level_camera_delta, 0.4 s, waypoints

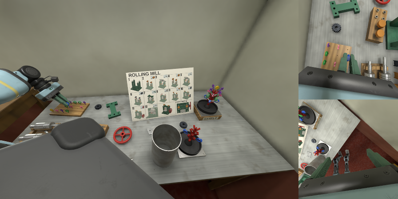R 462 139 114, 0 100 0, 81 0 -59, 110. L -507 417 445, 45 89 -2, -8 1 -100, 9. Base. Head 36 41. Camera 525, 0 66 75, 100 0 0

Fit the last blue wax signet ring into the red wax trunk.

R501502500500500500500 L582439479501530510497 B500500500
